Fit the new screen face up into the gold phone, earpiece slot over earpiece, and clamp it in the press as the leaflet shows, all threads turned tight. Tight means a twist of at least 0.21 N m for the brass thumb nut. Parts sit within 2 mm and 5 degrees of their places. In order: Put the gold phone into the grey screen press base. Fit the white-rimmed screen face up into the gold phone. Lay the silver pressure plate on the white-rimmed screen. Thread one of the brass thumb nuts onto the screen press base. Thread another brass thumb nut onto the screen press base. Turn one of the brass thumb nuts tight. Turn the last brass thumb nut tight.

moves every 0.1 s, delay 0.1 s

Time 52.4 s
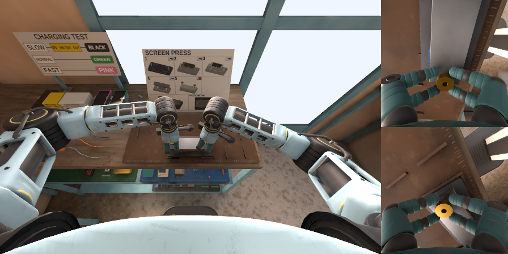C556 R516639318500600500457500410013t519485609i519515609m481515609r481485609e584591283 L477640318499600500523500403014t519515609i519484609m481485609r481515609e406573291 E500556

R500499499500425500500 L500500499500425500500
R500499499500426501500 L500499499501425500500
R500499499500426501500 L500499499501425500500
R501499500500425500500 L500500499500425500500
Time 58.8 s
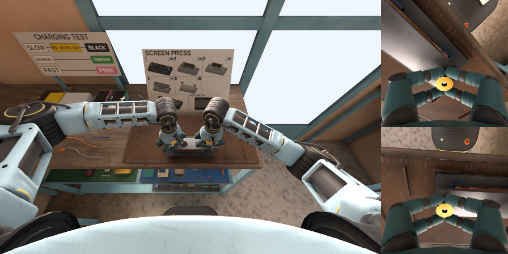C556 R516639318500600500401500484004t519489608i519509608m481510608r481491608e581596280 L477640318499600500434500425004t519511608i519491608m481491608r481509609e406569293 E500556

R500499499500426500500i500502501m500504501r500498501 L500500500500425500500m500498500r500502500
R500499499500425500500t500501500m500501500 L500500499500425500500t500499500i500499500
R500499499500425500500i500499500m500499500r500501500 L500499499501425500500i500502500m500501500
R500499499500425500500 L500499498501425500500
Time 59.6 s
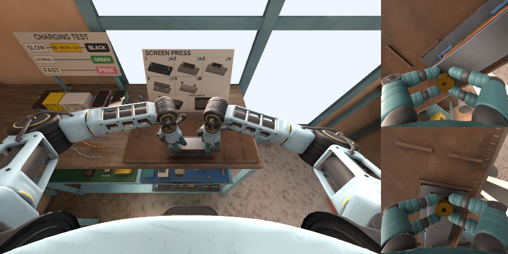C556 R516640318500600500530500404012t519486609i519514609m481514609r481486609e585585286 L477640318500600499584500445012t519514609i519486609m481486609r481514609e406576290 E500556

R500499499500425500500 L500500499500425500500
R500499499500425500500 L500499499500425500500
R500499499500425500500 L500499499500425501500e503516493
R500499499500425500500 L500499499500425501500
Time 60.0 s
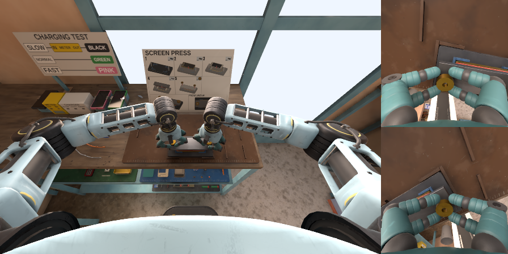C556 R516639318500600500592500461012t519486609i519514609m481514609r481486609e586580289 L477640319501600499596500529012t519514609i519486609m481486609r481514609e406580288 E500556

R500499499499425500500 L500500499500425501500
R500499500500425500500 L500500499501425501500
R500499500500425500500 L500500499501425501500
R500499499500425500500 L500499499500425500500
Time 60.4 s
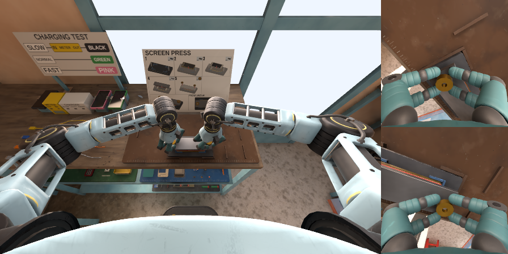C556 R516639318501600500589500545012t519486609i519514609m481514609r481486609e586576291 L476640319500600499539500592012t519514609i519486609m481486609r481514609e407585286 E500556

R500499499500425500500 L500499499500425500500
R500499499499425500500 L500500499500425500500
R501499499499425500500 L500500498500425500500
R500499499500425500500 L500500499500425500500
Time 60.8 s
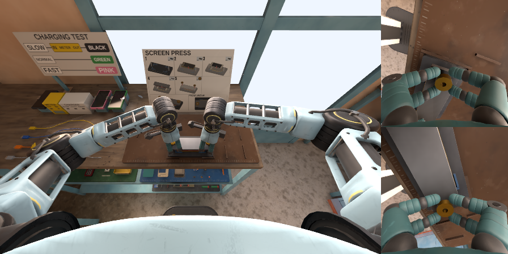C556 R516639318500600500523500597012t519486609i519514609m481514609r481486609e587572292 L477640319501600500455500589012t519514609i519486609m481486609r481514609e409590283 E500556

R500499499500425500500 L500499499500425500500
R500500499500425500500 L500499499500425500500
R500499499500433500500 L500499499500433501500
R500500499500448500500 L500500499500448501500
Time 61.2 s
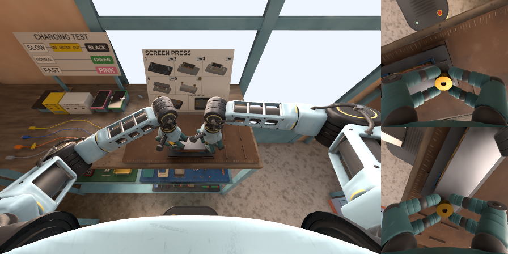C556 R516639318500600501440500580012t519486609i519514609m481514609r481486609e587569293 L476640318501600500403501523012t519514609i519486609m481486609r481514609e411596279 E500556

R500499499500467500500t500505500i500495500m500495500r500505500 L500500499500467500500t500495500i500505500m500505500r500495500
L500500499501485500500
Rt500505500i500495500m500495500r500505500 Lt500495500i500505500m500505500r500495500
R500499499500500500500t500505500i500495500r500505500 Lt500495500i500499500m500505500r500495500
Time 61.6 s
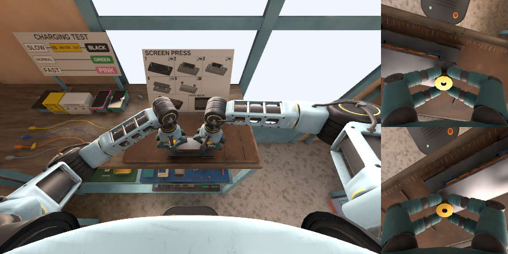C556 R516639318500600500410500543006t519490609i519511609m481511609r481489609e586567294 L476640318500600500403500476006t519510609i519488609m481489609r481511609e413599277 E500556

Rt500505500i500495500m500500499r500500499 Lt500500499m500501500r500495500
Rt500501500i500499500m500499499r500501500 Lt500499499i500501499r500497500
Rt500500498i500498497m500496497r500503497 Lt500498498i500505497m500503497r500499498
Rt500501497i500496496m500493496r500506496 Lt500496498i500508496m500505496r500498497
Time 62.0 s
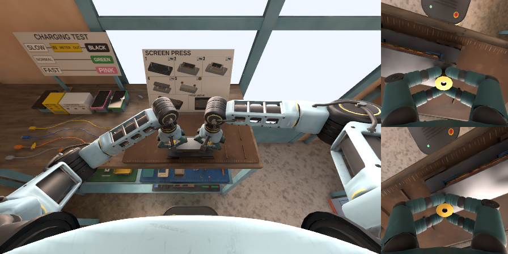C556 R516639318500600500410500543000t519493609i519508609m481511610r481490609e587567294 L477640318500600501403500476003t519508609i519489609m481491609r481507609e413599277 E500556

R500500499500503500500 L500499499500503500500
R500499499500516500500t500502499 L500499499500516500500i500505497r500497498
R500499499500532500500 L500499499500532500500t500497498r500497498
R500499499500551500500t500502499 L500499499500551500500i500505497m500504497r500496497
R500499499500565500500t500503498i500496497m500495497r500504497 L499499499500565500500t500497498i500505497m500505497
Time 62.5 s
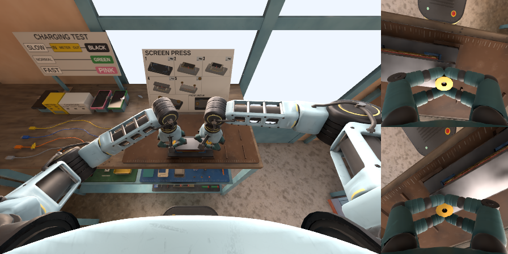C556 R516639318500600500417500556000t519494608i519507608m481508608r481493608e586568294 L477640318500600501400500490000t519507609i519492608m481493608r481506608e413598278 E500556

R500499499500573500500i500495497m500495497r500505497 L499499499500573500500t500497498i500505497m500506497r500495497
R500500499500576500500t500504498 L499499499500576500500t500497498i500505497
R500499499500577500500m500495497 L499499499500577500500r500494497
R500499499500577500500i500496497r500504498 L499499499500577500500t500497499i500504498m500505497
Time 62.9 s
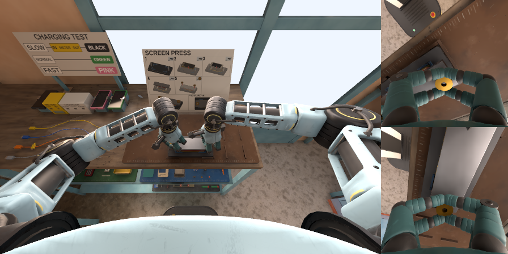C556 R516639318500600500481500598000t519495607i519505607m481505607r481495607e587571293 L477640318500600501423500564000t519504607i519494607m481495608r481506608e410592281 E500556

R500499499501577500500t500503499i500496497 L499499499499577500500i500504498
R500499498500577500500m500496497 L499499499499577500500
R500499498500578500500i500496497 L499499499500577500500i500505497m500505497r500495497
R500499499500578500500 L499499499500577500500t500497498
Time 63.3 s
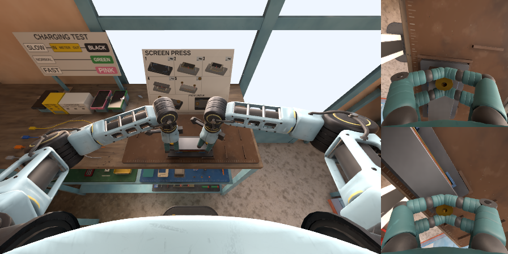C556 R516639318500600500564500576000t519496608i519504607m481505607r481496607e587574291 L477640318500600500501500600000t519503607i519495607m481496607r481504607e408587285 E500556

R500499499500577499500 L499499499500577500500
R500499499500577499500 L499499499500577500500
R500499499500577500500 L499499499500577499500
R500499498501577500500 L499499499500577499500
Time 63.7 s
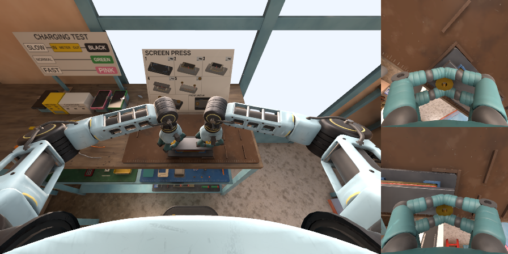C556 R516639318500600499600500497000t519496608i519504607m481505607r481496607e586578290 L477640318500600500579501562000t519503608i519496607m481496608r481504608e407582288 E500556

R500499498501577500500 L499499499500578500500
R500499498500577500500 L499499499500578500500
R500499498500577500500 L499499499500577500500
R500499498500577500500 L499499499500577499500
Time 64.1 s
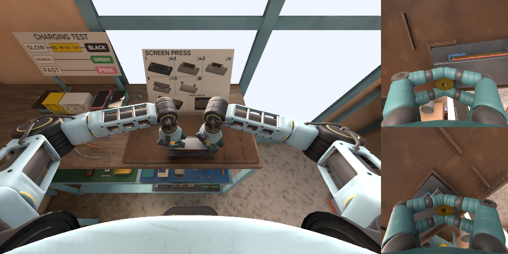C556 R516639318500600500561500421000t519496608i519504607m481505607r481496607e586583287 L477640318499600500597501477000t519503608i519496607m481497608r481504608e406577289 E500556

R500499499500577500500 L499499499500577500500
R500499499500578500500e493519490 L499499499500577500500
R500499499500578500500 L499499499500577500500
R500500498500578500500 L499499499499577500500
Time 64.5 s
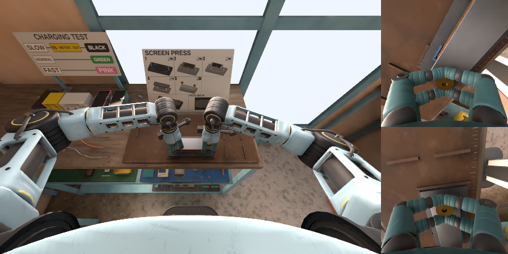C556 R516639318500600500487500401000t519496608i519504607m481505607r481496607e585588284 L477640318499600500553500415000t519503608i519496607m481497607r481504608e406573291 E500556

R500500498500577500500 L499499499500577500500
R500500498500575500500 L499499499500576500500
R500499498500568500500 L499499499500568499500
R500499498500557500500 L499499499499557500500
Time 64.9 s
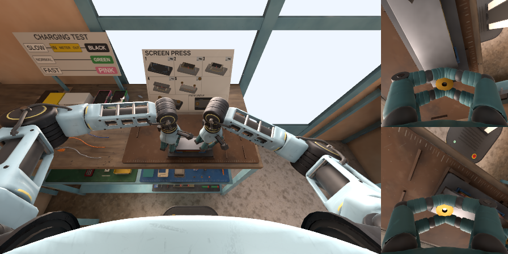C556 R516640318500600500409500458000t519496608i519504607m481505607r481496607e582594281 L477640318499600501457500410000t519503608i519496607m481497607r481504608e406570292 E500556

R500499498500538500500 L499499499499538500500
R499499498500520500500t500503498i500496497m500495497r500504497 L499499499500520500500i500504498
R499499499500500500500t500500499i500499499m500498499r500501499 L499499499500501500500t500501500i500501499m500501499r500498498
R499499499500483500500t500494501i500505501m500504501r500494501 L499499499500484500500t500507501i500495501m500494501r500505500
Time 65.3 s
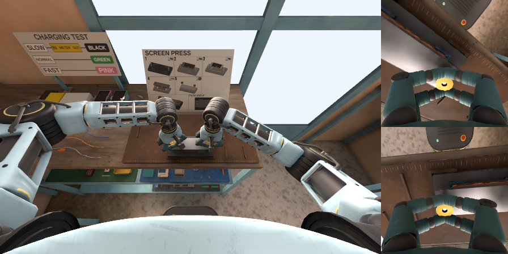C556 R516640318500600500400500507000t519496608i519504607m481505607r481496607e580598278 L477640318500600500419500442000t519503608i519496607m481497607r481504608e407568293 E500556

R500499499500462500500t500490502i500510502m500509502r500490502 L499499499500462500500t500510501i500491502m500490502r500509501
R500500499500443500500t500491502i500510502m500510502r500490502 L499500500500443500500t500510501i500491502m500490501r500510501
R500500499500431500500t500493500i500509501m500509501r500492501 L500500500501430500500t500507501i500492502m500491501r500508502
R500500499500426500500t500498499i500504500r500497500 L500500500501426500500t500502500i500494501m500496500r500504500
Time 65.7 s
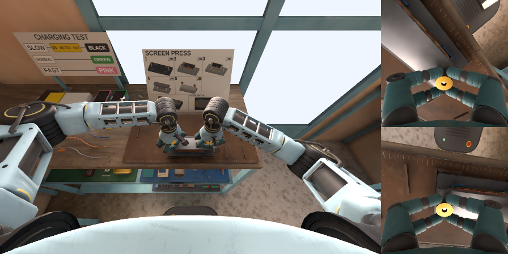C556 R516640318500600500403500475008t519488609i519511609m481511609r481488609e581596280 L477640318499600500441500419007t519512609i519489609m481489609r481511609e407569293 E500556

R500499499500425500500i500501500m500501500 L500500499501425500500i500498500m500499500r500501500
R500499499500425501500t500501500i500499500m500499500r500501500 L500499499500425500500t500499500i500501500
R500499499500425500500 L500499498500425500500
R500499499500425500500 L500499498500425500500
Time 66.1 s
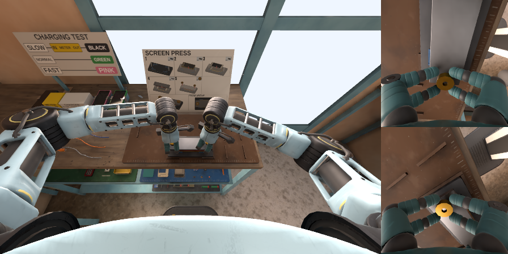C556 R516640318500600500456500410013t519486609i519515609m481515609r481485609e584590284 L477640318499600500523500403014t519514609i519485609m481485609r481515609e406572292 E500556

R500499499500425500500 L500500499501425500500
R500499499500425500500 L500500499501425500500
R500499499500425500500 L500500499501425500500
R500499499500425500500 L500499499500425500500
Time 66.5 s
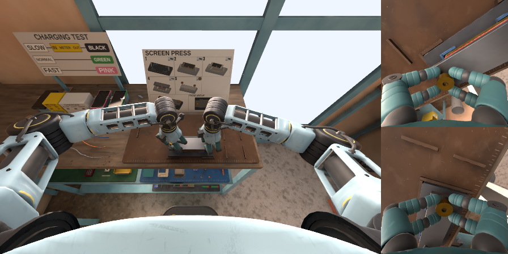C556 R516640318500600500540500408012t519486609i519514609m481514609r481486609e585584287 L477640318500600499589500454012t519514609i519486609m481486609r481514609e406576290 E500556

R500499499500425500500 L500500499500424500500
R500499499500425500500 L500500499500424500500
R500500499500425500500 L500500499500425501500e503516493
R500500499500425500500 L500499499500425500500
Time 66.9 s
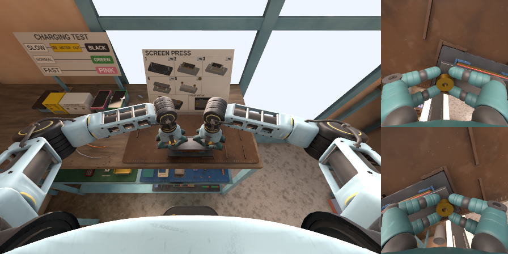C556 R516640318500600500596500471012t519486609i519514609m481514609r481486609e586580289 L476640318500600499592500539012t519514609i519486609m481486609r481514609e406580288 E500556

R500499499500425500500 L500499499500425501500
R500499499499425500500 L500499499500425500500
R501499499499425500500 L500500499500425501500
R501499499500425500500 L500500499500425500500
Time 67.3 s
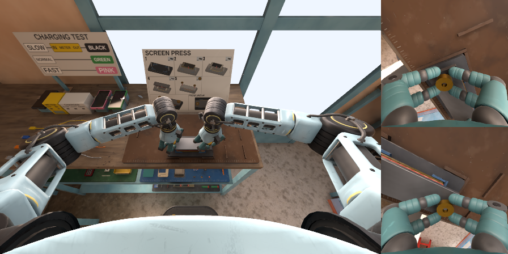C556 R516640318501600500584499555012t519486609i519514609m481514609r481486609e586575291 L477640318501600499529500596012t519514609i519486609m481486609r481514609e407585285 E500556

R500499499500425500500 L500500499500425501500
R500500499500425500500 L500500499500425500500
R500499500500425500500 L501500498500425500500
R500500499499425500500 L500500498500425500500
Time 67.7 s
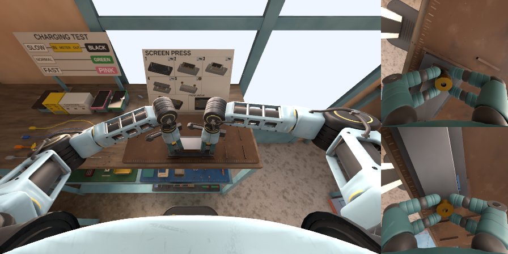C556 R516640318500600500523499597012t519486609i519514609m481514609r481486609e587572292 L476640318501600500455501589012t519514609i519486609m481486609r481514609e409590283 E500556

R500499499500425500500 L500500499500425501500
R500499499500427500500 L500499499500427501500
R500499499500440500500 L500500499500440501500
R500499499500457500500t500505500i500495500m500495500r500505500 L500499499501457500500t500495500i500505500m500505500r500495500
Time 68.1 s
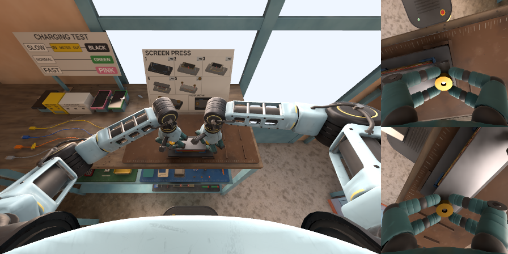C556 R516640318500600500432500573012t519486609i519514609m481514609r481486609e587568293 L477640318500600500401500513012t519514609i519486609m481486609r481514609e412596279 E500556

R500500499500477500500 L500500499501477500500
R500500499500491500500t500505500i500495500m500495500r500505500 L500500499501491500500t500495500i500505500m500505500r500495500
Rt500505500i500495500r500505500 L500500499500499500500t500495500i500500499m500505500r500495500
Rt500505500i500495500m500501500r500499500 Lt500500499m500505500r500495500
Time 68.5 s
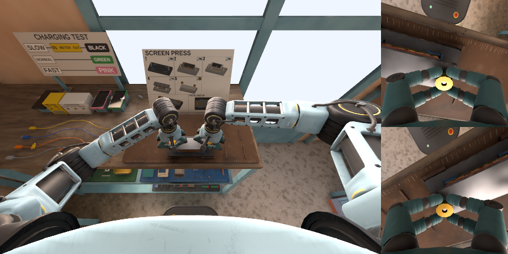C556 R516640318500600500410499543003t519491609i519510609m481511609r481490609e586567294 L477640318500600501403500475004t519509609i519490610m481490609r481510609e413599277 E500556

Rt500500499i500499499m500498499r500501499 Lt500500499i500502499m500501500r500499500
Rt500500498i500497497m500495497r500504497 Lt500498498i500505497m500502497r500498498
Rt500501497i500496496m500494496r500506496 L500499499t500496498i500507497m500503496r500497497
Rr500505497
R500499499500509500500i500497497 L499499499500508500500m500504497
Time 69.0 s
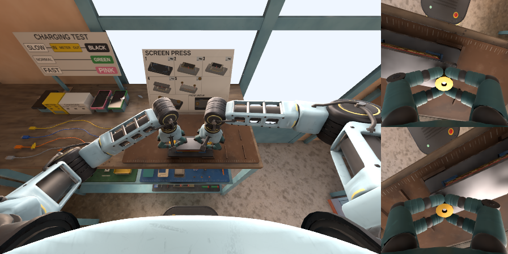C556 R516640318500600500410500543000t519493608i519507609m481509609r481491609e586567294 L477640318500600500403500476001t519508609i519491609m481492609r481507608e413599277 E500556

R500499499500524500500t500502499 L500499499500523500500i500505497
R500499499500542500500 L500499499500542500500r500497498
R500499499500559500500i500496497m500495497r500504497 L500499499500559500500t500497498i500505497m500504497r500496497
R500499499500570500500t500502499r500504497 L499499499500570500500i500505497m500504497
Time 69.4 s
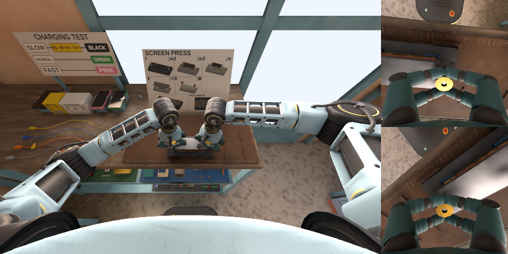C556 R516640318500600500421500562000t519493607i519507608m481507608r481493608e586568294 L477640318500600500400500497000t519506608i519493608m481493608r481506608e412597278 E500556

R500499499500575500500t500503499i500495497m500495497r500505497 L499499499500575500500t500497498i500506496m500505496r500495496
R500499498500577500500 L499499499500577500500i500505497m500505497r500495497
R500499499500577500500t500503499i500496498m500496498 L499499499500577500500t500498499
R500499499500577500500i500496498m500496498r500504498 L499498499499577499500t500498499m500505498r500496498
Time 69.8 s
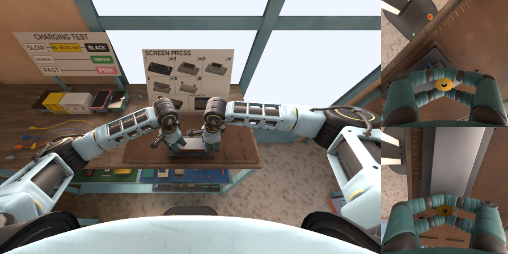C556 R516640318500600500492500600000t519495607i519504607m481505607r481496607e586571292 L477640318500600500430500572000t519505607i519495607m481495607r481505607e409591282 E500556

R500499499500577500500 L499498499499577500500r500496498
R500499499500577500500t500503499m500496498 L499499499500577500500t500497499i500504498
R500499498501577500500 L499499499500577500500r500495497
R500499498501577499500i500496497m500495497r500504497 L499499499500577499500i500505497
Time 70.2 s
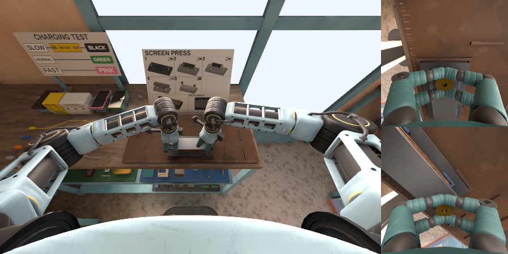C556 R516640318500600499573501568000t519495608i519504607m481505607r481496607e586575291 L477640318500600500512500599000t519504607i519496607m481496607r481505607e408586285 E500556

R500499499500577499500 L499499500500577499500m500504497
R500499498500577500500 L499499499500577499500m500505497r500495497
R499499499500577500500 L499499499500577500500
R499499499500577500500 L499499499500577500500
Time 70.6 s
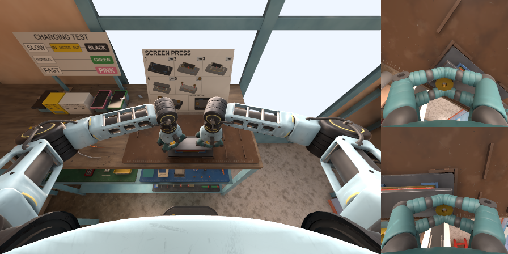C556 R516640318500600499600500497000t519495608i519504607m481504607r481496607e586579289 L477640318500600500579500562000t519504608i519496608m481496607r481504607e407581288 E500556

R499499499500578500500 L499499500500577500500
R500499499500578500500 L499499500500577500500
R500499499500577500500 L499499499500577500500
R500500499500577499500 L499499499500578500500
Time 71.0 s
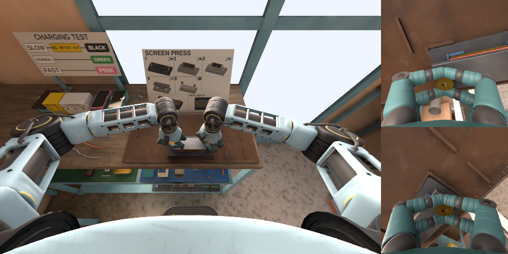C556 R516640318499600500551500414000t519496608i519504607m481504607r481496607e586583287 L477640318499600500594501467000t519504608i519496608m481497608r481505608e406577290 E500556

R500500499500577499500 L499500499500578499500
R500500499500577499500 L499499499499577499500
R500499499500577500500 L499499499499577500500
R500499499500577500500e492520489 L499499499500577500500
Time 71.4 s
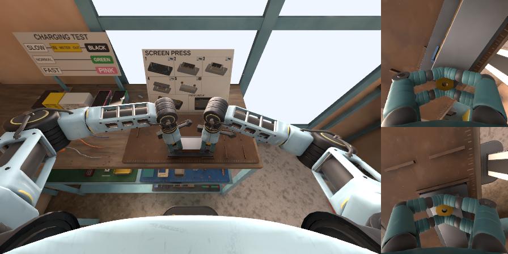C556 R516640318500600500465500406000t519496608i519504607m481504607r481496607e584588285 L477640318500600500533500406000t519504608i519496608m481497608r481505608e406573291 E500556

R500499499500577500500 L499500499500577500500
R500500498500573500500 L499500499500572500500
R500500498500564500500 L499500499500564500500
R500500498500548500500 L499499499500548500500
